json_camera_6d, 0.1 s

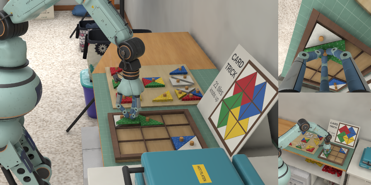R -32 80 1699, -2 91 42, 99 -5 15, 8, tips 0 -11 146, 11 6 146, -10 6 146. Base. Camera 842, 2 -91 -42
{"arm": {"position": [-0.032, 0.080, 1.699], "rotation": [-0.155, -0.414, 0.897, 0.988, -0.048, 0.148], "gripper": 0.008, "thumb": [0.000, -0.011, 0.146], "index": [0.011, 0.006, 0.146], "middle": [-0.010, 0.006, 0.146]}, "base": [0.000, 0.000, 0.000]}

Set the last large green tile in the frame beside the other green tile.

{"arm": {"position": [-0.031, 0.081, 1.699], "rotation": [-0.155, -0.414, 0.897, 0.988, -0.048, 0.148], "gripper": 0.000, "thumb": [0.000, 0.002, 0.139], "index": [-0.008, -0.003, 0.134], "middle": [0.009, -0.004, 0.134]}, "base": [0.000, 0.000, 0.000]}
